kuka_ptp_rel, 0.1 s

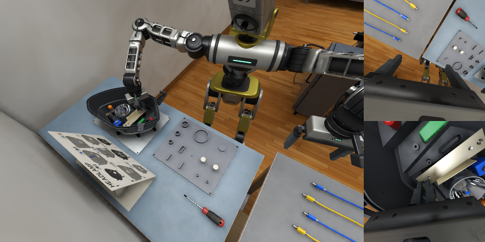R joints 60 104 -81 115 -92 69 -33, 270 -478 94, -1 0 -100, 71 -70 -1, 8. L joints 124 44 -103 86 -66 103 -138, 459 240 366, 0 0 -100, 0 -100 0, 110. Torso joints 392. Base. Camera 763 -15 836, -52 -23 -82, -32 94 -7

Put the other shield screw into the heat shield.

R: PTP_REL {A1 -0.58, A2 0.24, A3 0.37, A4 0.53, A5 -0.27, A6 -0.36, A7 12.93}
R: GRIP(0.0)
